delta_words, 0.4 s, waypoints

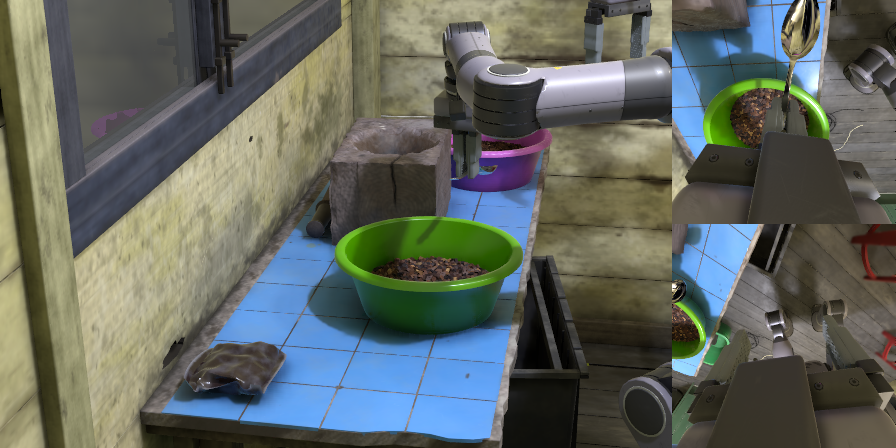R 462 415 1867, 0 100 0, 85 0 53, 94. L 196 556 1709, 3 99 9, 90 1 -44, 8. Camera 747, -1 35 94, 100 3 0

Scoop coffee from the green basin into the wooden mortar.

R right 0 L left 67 down 6 near 98 tipnear 12 cw 12 tipleft 7 close 8
